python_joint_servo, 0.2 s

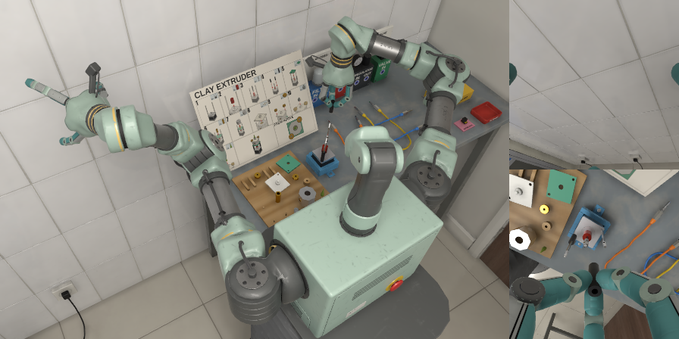R joints 98 59 -84 101 -128 126 -89, 476 -347 274, -1 1 -100, -4 -100 -1, 6, tips 0 -11 145, 10 5 146, -9 5 145. L joints 83 -16 34 120 21 -144 101, 571 355 543, 91 24 -35, 25 -97 -2, 142, tips 0 82 147, 71 -41 147, -71 -41 147. Torso joints 449. Base. Camera -254 419 1236, 52 -35 -78, -54 -84 1
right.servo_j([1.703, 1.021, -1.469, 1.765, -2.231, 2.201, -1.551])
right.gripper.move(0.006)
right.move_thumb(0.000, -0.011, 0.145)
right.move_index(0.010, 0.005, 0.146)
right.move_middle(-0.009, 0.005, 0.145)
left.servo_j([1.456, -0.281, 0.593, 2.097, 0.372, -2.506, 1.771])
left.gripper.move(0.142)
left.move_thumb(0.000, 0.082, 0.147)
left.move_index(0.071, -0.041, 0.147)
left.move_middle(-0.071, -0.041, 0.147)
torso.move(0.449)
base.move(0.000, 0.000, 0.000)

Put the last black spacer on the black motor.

right.servo_j([1.613, 1.040, -1.473, 1.745, -2.247, 2.105, -1.535])
right.gripper.move(0.000)
right.move_thumb(0.000, 0.002, 0.138)
right.move_index(-0.008, -0.005, 0.134)
right.move_middle(0.007, -0.003, 0.135)
